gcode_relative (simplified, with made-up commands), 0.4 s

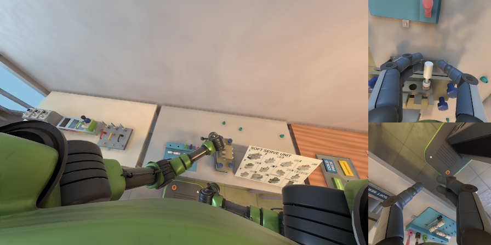R 150 -151 75, 0 0 -100, -70 71 0, 26, tips 0 -22 145, 12 21 147, -12 21 146. L 455 -131 129, 0 0 -100, 100 2 0, 30, tips 0 24 145, 12 -23 146, -12 -23 147. Base. Camera 99 9 1022, 50 9 -86, 16 -99 0

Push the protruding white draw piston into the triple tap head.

T2 G91 G1 X-17.0 Y8.3 Z-0.6 A0.2 B-0.3 C-12.0 S29.6
